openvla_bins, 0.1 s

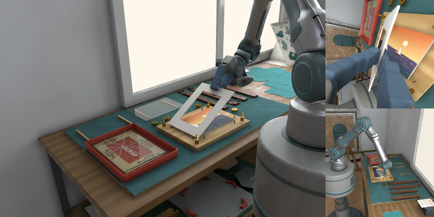R 204 -67 1136, -63 73 -25, 47 62 63, 2. Base. Camera 557, -6 -91 -40

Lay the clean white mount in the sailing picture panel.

128 130 128 128 127 128 1 128 128 128
